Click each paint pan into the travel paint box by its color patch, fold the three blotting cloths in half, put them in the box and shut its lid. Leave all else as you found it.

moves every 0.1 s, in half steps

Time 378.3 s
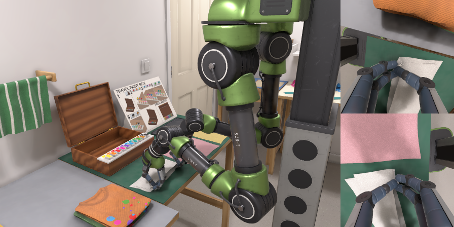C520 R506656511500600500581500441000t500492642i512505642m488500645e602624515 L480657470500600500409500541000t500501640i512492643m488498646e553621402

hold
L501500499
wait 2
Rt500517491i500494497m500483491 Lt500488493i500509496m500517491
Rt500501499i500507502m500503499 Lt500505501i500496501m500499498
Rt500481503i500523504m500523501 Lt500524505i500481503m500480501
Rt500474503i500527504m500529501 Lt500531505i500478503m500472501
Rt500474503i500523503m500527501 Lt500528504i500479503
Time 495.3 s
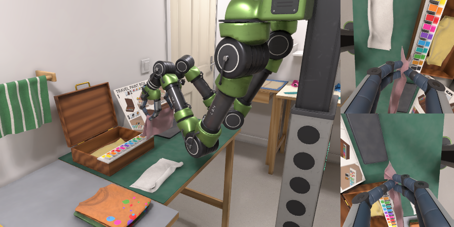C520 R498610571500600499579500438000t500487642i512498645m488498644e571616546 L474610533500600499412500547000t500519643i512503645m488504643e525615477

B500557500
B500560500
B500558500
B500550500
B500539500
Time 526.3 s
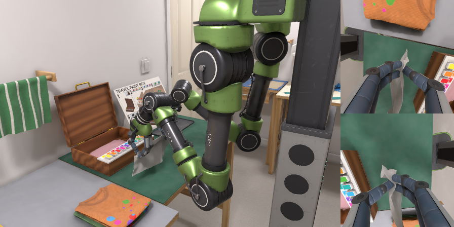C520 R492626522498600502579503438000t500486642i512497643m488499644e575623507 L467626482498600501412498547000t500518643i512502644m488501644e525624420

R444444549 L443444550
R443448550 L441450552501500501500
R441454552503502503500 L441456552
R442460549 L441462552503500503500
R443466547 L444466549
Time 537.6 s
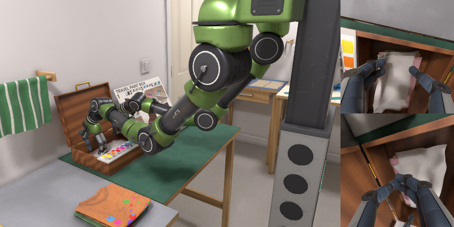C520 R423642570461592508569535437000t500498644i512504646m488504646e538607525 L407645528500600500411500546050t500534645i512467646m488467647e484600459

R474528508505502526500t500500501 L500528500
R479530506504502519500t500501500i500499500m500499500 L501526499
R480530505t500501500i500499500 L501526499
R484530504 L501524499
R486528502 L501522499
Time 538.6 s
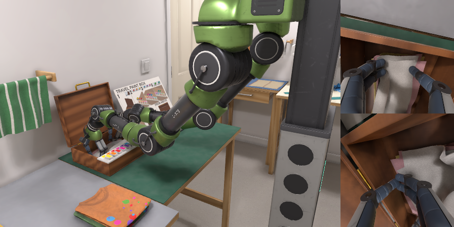C520 R416652572451586510564544437000t500495645i512504646m488504647e537606526 L407654528500600500411500546049t500534645i512467646m488469646e484600459

Rm500498499 Lm500497501
Lm500496501
hold
Lm500496501
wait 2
Lm500496501
L503504497m500495501
L503506497m500495502
L504508499
hold
L504506499
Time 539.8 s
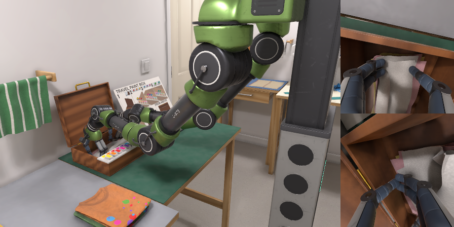C520 R416652572451586510564544437000t500496645i512504646m488504646e537606526 L407654528500600500411500546049t500534645i512467646m488468646e484600459

hold
Lm500494501
hold
hold
hold
hold
Lm500494502
hold
hold
hold
L503506497
Lm500493501
hold
hold
hold
hold
hold
hold
hold
hold
hold
hold
hold
hold
Lm500495501
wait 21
R503500500
R503502500
R504504502
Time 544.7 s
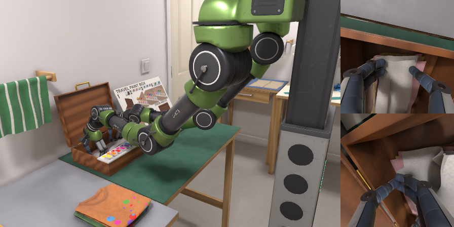C520 R416653572451586510564544437000t500496645i512504646m488504646e537606526 L407654528500600500411500546050t500534645i512467646m488467647e484600459

R504506502
hold
R503506500
hold
R503506500
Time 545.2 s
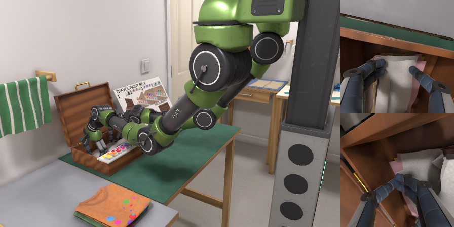C520 R417654572451586510564544437000t500496645i512504646m488504646e537606526 L407654528500600500411500546050t500534645i512467646m488467647e484600459

Lm500495501
R501506499
R501504499t500509496i500494497m500493497
R501506499t500515493i500489495m500489495
Rt500515492m500488494
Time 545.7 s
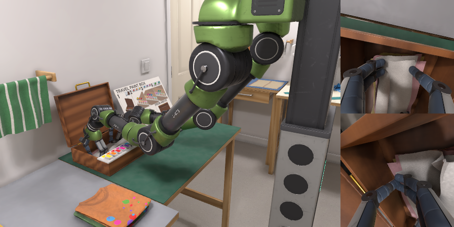C520 R417655572451586510564544437000t500498644i512503646m488503646e537606526 L407654528500600500411500546050t500534645i512467646m488467646e484600459

R500504500t500514493i500489495
Ri500490495
hold
R501498499
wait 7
Lm500496502
hold
hold
hold
R501500501
Lm500495501
hold
R503502500
R504502504
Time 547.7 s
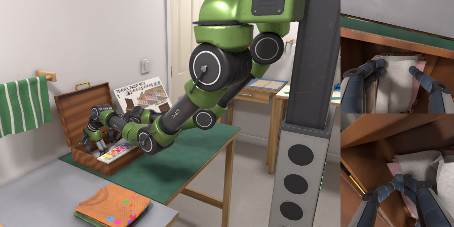C520 R417655572451586510564544437000t500499644i512502645m488503646e537606526 L407654528501600500411500546050t500534645i512467646m488467647e484600459

R507502507
R510500510 Lm500495500
R512500510
R514500512
R514502512
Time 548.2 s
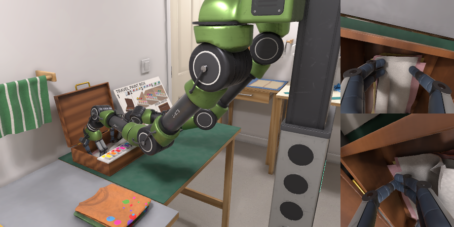C520 R418655574451586510564544437000t500499644i512502645m488503646e538606526 L407654528501600500411500546050t500534645i512467646m488467646e484600459

hold
hold
R501500501
Lm500496502
hold
L504506499
hold
hold
hold
hold
hold
hold
Lm500495501
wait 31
L503508497500500500500
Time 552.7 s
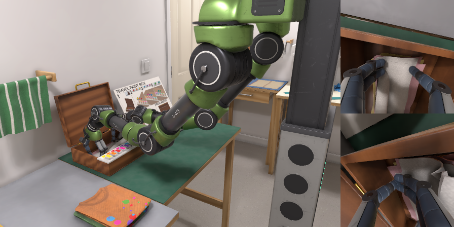C520 R419655575451586510564544437000t500499644i512502645m488503646e539607527 L407654528500600500411500546050t500534645i512467646m488467647e484600459

L503510497497500497500
L501510499496500493500
L501512499493500490500
L501510499492500488500
L501510499492500488500m500495502
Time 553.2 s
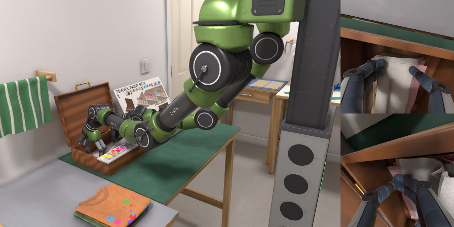C520 R419655575451586510564544437000t500499644i512502645m488503646e538607527 L407655528507600497412507546050t500534645i512467646m488467646e481596461

L504510499492500491500t500501500m500495502
L504510499495500494500
hold
Lm500499500
Lm500500499
Lt500502501m500501499
L506508497m500502499
Lm500502500
Lm500502500
Lt500502501m500502500
Lm500502500
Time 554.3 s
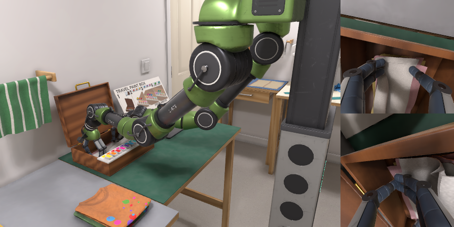C520 R419655575451586510564544437000t500499644i512502645m488503646e538607527 L406655528509599495412510546050t500534645i512467646m488466647e479594463

Lm500502500
Lt500502501m500502500
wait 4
R503500503
R507500507
R510500510 Lm500500499
R511500512 Lt500503501
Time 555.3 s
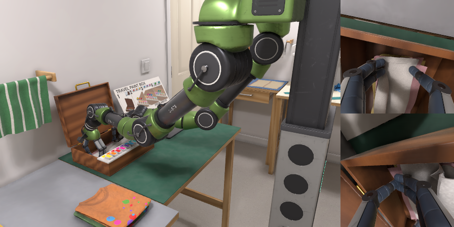C520 R420655576451586510564544437000t500499644i512502645m488503646e539607527 L406655528509599495412510546049t500534645i512467646m488468646e479594463

R511500512
R511500512
R510500510
R508500509
R505500506 Lm500499501
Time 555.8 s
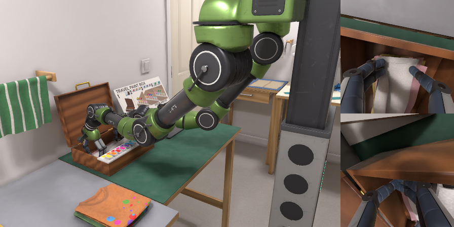C520 R422655578451586510564544437000t500499644i512502645m488503646e540607528 L406655528509599495412510546049t500534646i512467646m488468646e479594463

hold
hold
hold
hold
hold
hold
hold
hold
hold
hold
hold
hold
Lt500504501
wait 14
Lt500504500
hold
hold
hold
Lt500503501m500499499
hold
hold
Lm500499500
hold
Lm500500501
hold
hold
hold
Lt500503501
hold
Lt500503502
hold
hold
R501494499500500497500
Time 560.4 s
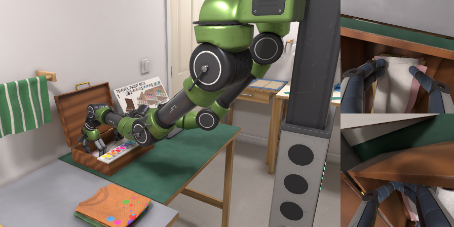C520 R422655578451586510564544437000t500499644i512502645m488503646e540608528 L406655528509599495412510546050t500534646i512467646m488467647e479594463

R500486497502498493500 Lm500501500
R499476496502498490500
R499470493502498487500
R499464490502498487500 Lt500504500
R500464489503498486500
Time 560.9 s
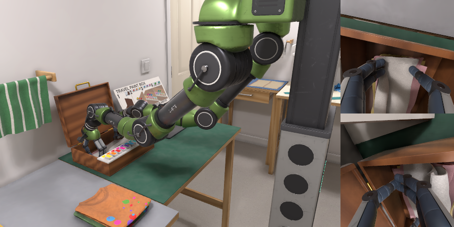C520 R422651577457590511568540438000t500499644i512503645m488503646e539606528 L406655528509599495412510546050t500534646i512467646m488467647e479594463

R499464487503500486500
R501464486503500486500t500505497i500495498m500494497
R501466483503500486500 Lm500499500
R499468482503498489500t500505498i500495498m500495498
R501474483502498490500t500502499i500498499m500498499
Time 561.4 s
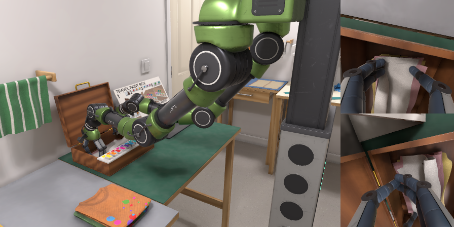C520 R422644574465593513572535440000t500497644i512503646m488503646e535604527 L407655528509599495412510546050t500534645i512467646m488467647e479594463

R501478486t500499500i500501500m500501500
R502486490t500499500
R500492494m500499500
Rt500501500i500499500
hold
Rm500499499
Rt500500499i500500499
Rt500500499i500500499
hold
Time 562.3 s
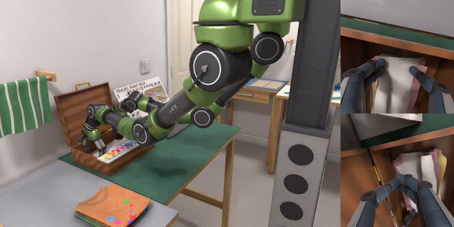C520 R422642573467594513573533440000t500496644i512504646m488504646e534604526 L407655528509599495412510546050t500534645i512467646m488467647e479594463

R500502500500500503500t500501500i500499500
R497506500500500506500
R497514500498502510500
R496520501497502514500
R494524503497502517500
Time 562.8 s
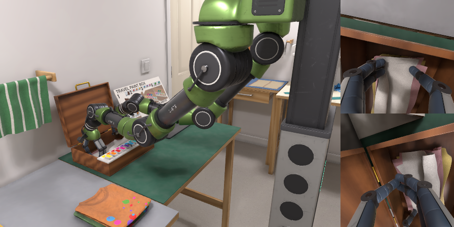C520 R421643573463592512571536439000t500496644i512504646m488504646e536605526 L407655528509599495412510546050t500534645i512467646m488467647e479594463

R493528504497502517500
R493528504497502517500
R496532504498502515500
R497532503497502514500
R499530501498500510500
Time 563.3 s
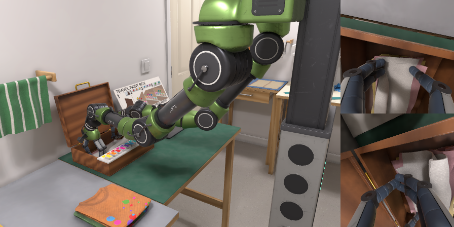C520 R420650574452587510565543437000t500496644i512504646m488504646e539607526 L407655528509599495412510546050t500534645i512467646m488467647e479594463

R499526501
R500522500500500503500
R499518499t500504499i500498499m500497499
R499510499t500509496i500493497m500493497
Rt500514493i500489495m500488495
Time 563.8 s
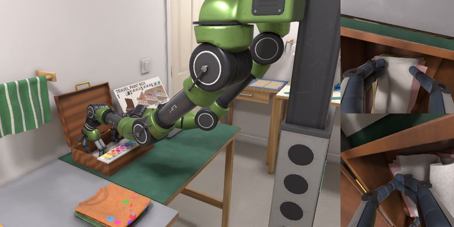C520 R419654574451586510564544437000t500498644i512504646m488504646e539607526 L407655528509599495412510546050t500534645i512467646m488467647e479594463

Rt500514493i500488495
Rt500513493i500489495m500489495
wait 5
R501502499
R501504499
R501508499
R500508500
R501508501
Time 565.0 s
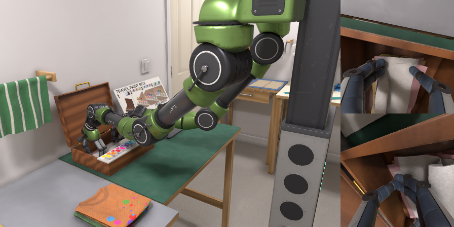C520 R419655574451586510564544437000t500499644i512503646m488503646e539607526 L407655528509599495412510546050t500534645i512467646m488467647e479594463

R501506501
R501506501 Lt500503501
L503510497
hold
hold
hold
hold
hold
Lm500499501
hold
hold
hold
hold
hold
Lm500500499
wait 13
Lm500500501
hold
hold
hold
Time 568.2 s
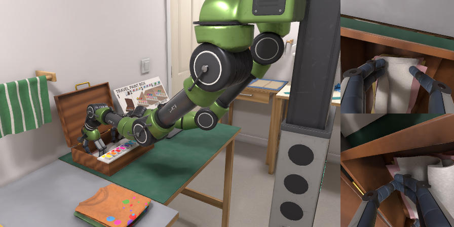C520 R419655574451586510564544437000t500499644i512502645m488503646e538607526 L406655528509599495412510546050t500534646i512467646m488467646e479594463

hold
hold
hold
hold
Lm500500499
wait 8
Lm500499501
R504504502
R507504505
R510506507
R512506510
R514504512
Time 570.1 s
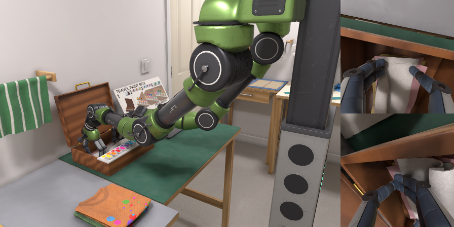C520 R420656575451586510564544437000t500499644i512502645m488503646e539607526 L406655528509599495412510546050t500534646i512467646m488467647e479594463

R516504515
R516506515
R518506513 Lt500504500
R518506513
R518506513
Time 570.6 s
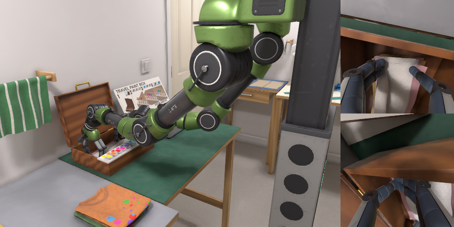C520 R423656577450586510564544437000t500499644i512502645m488503646e541608527 L407655528509599495412510546050t500534645i512467646m488467647e479594463

R516506515 Lt500504501
R514506512
Lm500500499
R507504505
hold
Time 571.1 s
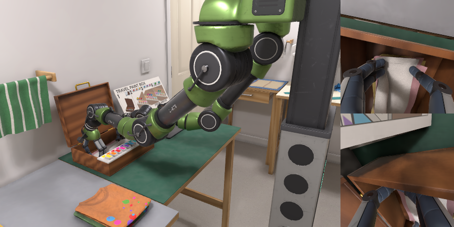C520 R425656579451586510564544437000t500499644i512502645m488503646e543609527 L407655528509599495412510546050t500534645i512467646m488467646e479594463

R504504502
hold
hold
Lm500500501
Lt500503502
hold
hold
Lt500504501
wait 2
R501494501500500494500
R500486500500498489500
R499474499499498484500
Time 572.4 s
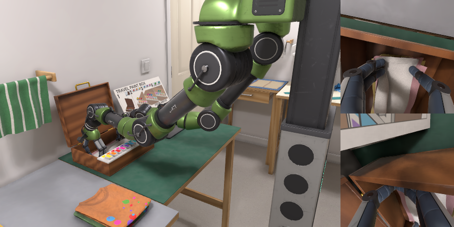C520 R425655579453588510565542437000t500499644i512502646m488503646e542609528 L406655528509599495412510546050t500534646i512467646m488467647e479594463

R495464494499498482500 Lt500504500
R493458490499498482500
R493456487499498482500
R492454483499498482500
R494456481499498482500t500502499i500498499m500496498
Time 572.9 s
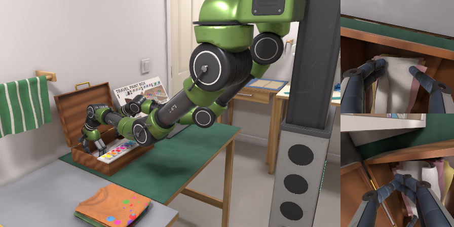C520 R424647577465593509572533438000t500499644i512502646m488503646e537605528 L406655528509599495412510546050t500534645i512467646m488467647e479594463

R492458480499498482500t500498500i500501500m500499499
R492462480501498483500t500497501i500502500m500501500 Lt500504501
R492466480501498486500i500501500
R495474483t500500499i500500499m500499500
R496482490i500499500
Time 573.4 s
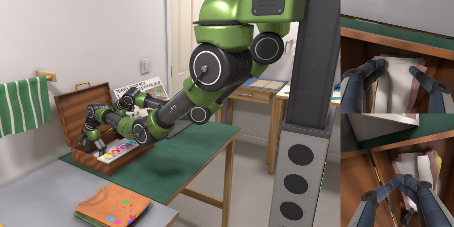C520 R422640573474596509575525439000t500497644i512504646m488504646e531601528 L406655528509599495412510546050t500534645i512467646m488467647e479594463

hold
hold
hold
Rt500501500 L504500496500500500500
Ri500501500 L503490497501500501500t500505501m500500499
L504478499503502506500
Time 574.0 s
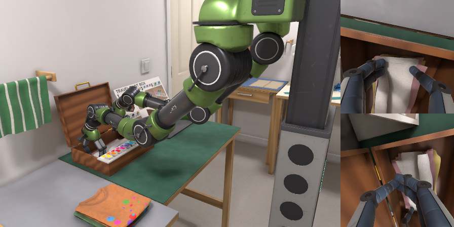C520 R422639573475596508575525439000t500496644i512503646m488504646e530600528 L407654528508600495412510546051t500535646i512467646m488467647e480595462

L503466500504502507500t500503501
L503456500505502509500
L503450500505500509500t500494499i500503500m500503500
L503450500505500509500t500488497i500507499m500507499
Rt500499500 L501450501505500509500t500498499i500501500m500501501
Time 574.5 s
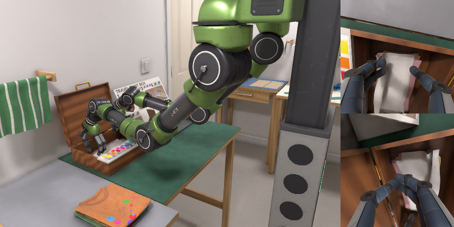C520 R422639573475596508575525439000t500496644i512504646m488504646e531600528 L407646528503600499412503547047t500533646i512469646m488470646e483598460

Rt500499500m500500499 L501454501505500509500t500501500i500498500m500497501
Rt500499500 L501456501505500509500m500496501
Rt500501500 L501460501
L501466501
L501478501
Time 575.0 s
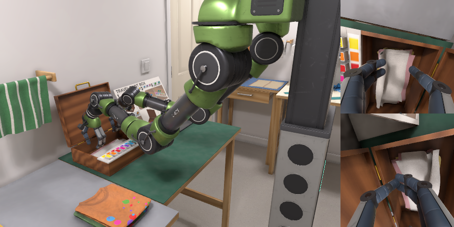C520 R422639573475596508575525439000t500496644i512504646m488504646e531600528 L406638529498600502412497547049t500534645i512468646m488468647e484599460

Rm500499500
L501494499
hold
Rt500499500
hold
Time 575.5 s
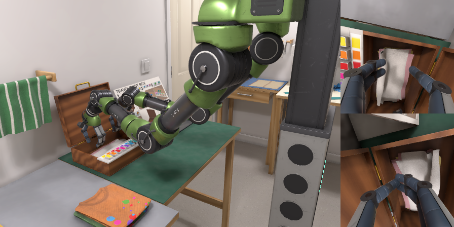C520 R422639573475596508575525439000t500496644i512504646m488504646e531600528 L406636529498600502412497547049t500534645i512468646m488468647e484599460

R504492496503500503500t500498500i500501500m500501500 L503490497
R505478493507500507500t500493501i500506501m500506501 L505476493500498500500
R506466489511500512500t500487502i500512501m500512501 L509460486500496500500
R508454488512498516500t500486502i500513501m500513501 L516450477500494500500
R508446485514498517500m500509500 L524446467500494500500
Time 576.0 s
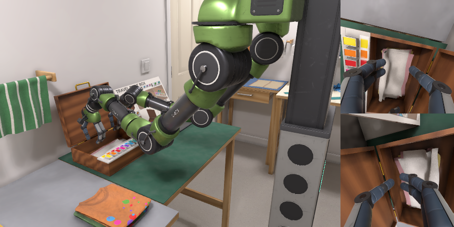C520 R422634572468594514574533441014t500483646i512515647m488515647e533603526 L408630527497600502411497545049t500534645i512468646m488467647e484599460

R506440483514498517500t500496500i500504500 L533448459500494500500
R503436483515500516500m500501500 L540454449
R501432483514500515500 L546460441499496499500
R498428483514500515500 L551466434499496499500
R496424481514498515500t500501500i500499500m500499500 L556470428499494499500
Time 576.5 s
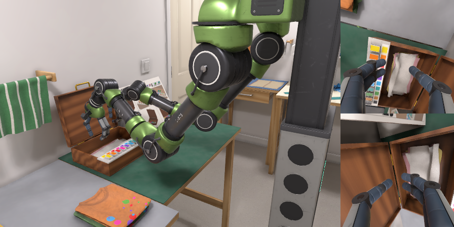C520 R422620568458588523569547445019t500481645i512517647m488517647e537606523 L416622516497600502409497542049t500534645i512468646m488467647e488605454

R495422483515498516500 L561476424499494499500
R492418483515498516500 L564480422497494497500
R489418483514500517500 L565486420497494497500
R485416484514500517500 L567490419
R484416485514500517500 L568494418499496499500
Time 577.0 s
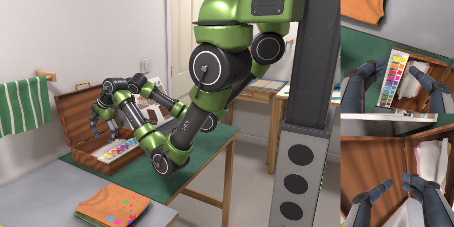C520 R420604565448580531563560451017t500482645i512516647m488516647e536606520 L429618500498600501408498538049t500534645i512468646m488467647e496613445

R481416485515498516500 L570496416499494499500
R479418484514498515500 L571498418
R476418486514498515500 L571500418499494499500
R474420489512500516500 L570502419499494499500
R471424492514500517500 L568504423
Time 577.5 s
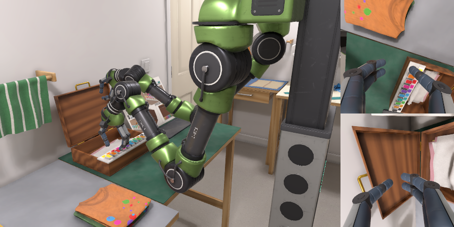C520 R414587563440570538557571458017t500482645i512516647m488516647e532603519 L443618483498600501406498535049t500534645i512468646m488467647e507620434

R468428492514498517500 L566506425497496497500
R465432494515498516500 L565508429497496497500
R462438497515498516500 L562508432497494497500
R459444500515500516500 L559508437499494499500
R457456504514500515500 L555508441
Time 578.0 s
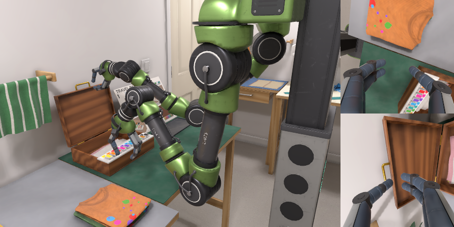C520 R407575562433560543549580466017t500482645i512516647m488516647e527599518 L454620470499600500405499532049t500534645i512468646m488467647e519623423

R457462507511498515500 L553508445
R457472510508498512500 L547508451
R460480513 L544506456
R470488512 L534504466
R483494508
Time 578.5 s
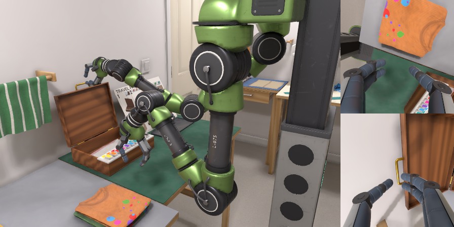C520 R398569564429553546544585470017t500482645i512516647m488516647e521594519 L463621460499600500405499531049t500534645i512468646m488467647e530624414

hold
L504500499
hold
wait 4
R506498500
hold
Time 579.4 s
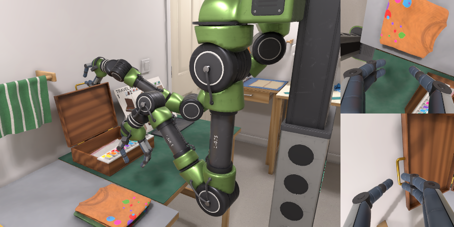C520 R397569565428553546544585471017t500482645i512516647m488516647e521593520 L464622459500600500405500531049t500534645i512468646m488467647e531624413

hold
R503496500
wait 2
R501500501
R500504503
R498508504
R497510506
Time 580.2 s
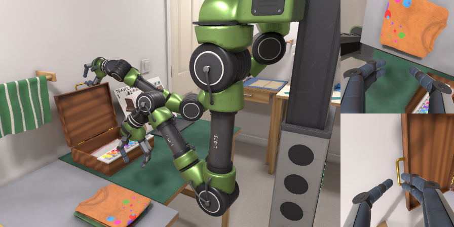C520 R396570565428553546544585471017t500482645i512516647m488516647e521593520 L464622459500600500405500531049t500534645i512468646m488467647e531624413

R495510507
R495508507
R494506508
R493506507
R493506507
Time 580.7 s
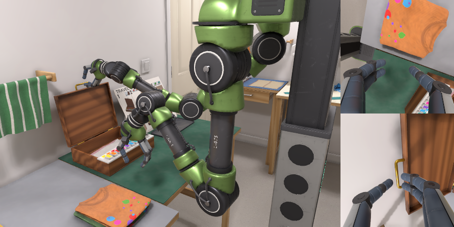C520 R395572566428553546544585471017t500482645i512516647m488516647e520592520 L464622459500600500405500531049t500534645i512468646m488467647e531624413

R493506507
R493506507
R493506507
R493506507
R493506507
